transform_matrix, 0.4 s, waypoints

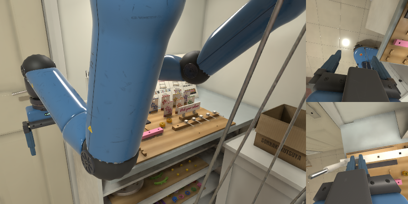R 689 55 192, 50 0 -87, -1 -100 0, 13. L 469 289 132, 0 0 -100, 0 -100 0, 94. Base. Camera -127 353 483, 76 -53 -37, -57 -82 2
right matrix: 0.867 -0.006 0.498 0.689 -0.006 -1.000 -0.001 0.055 0.498 -0.002 -0.867 0.192; gripper: 0.013
left matrix: 1.000 0.001 0.000 0.469 0.001 -1.000 0.000 0.289 0.000 0.000 -1.000 0.132; gripper: 0.094
base: 0.000 0.000 0.000

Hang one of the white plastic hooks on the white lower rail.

right matrix: 0.868 -0.004 0.496 0.689 -0.005 -1.000 0.001 0.055 0.496 -0.003 -0.868 0.188; gripper: 0.000
left matrix: 1.000 0.001 0.000 0.469 0.001 -1.000 0.000 0.290 0.000 0.000 -1.000 0.132
base: 0.000 0.000 0.001
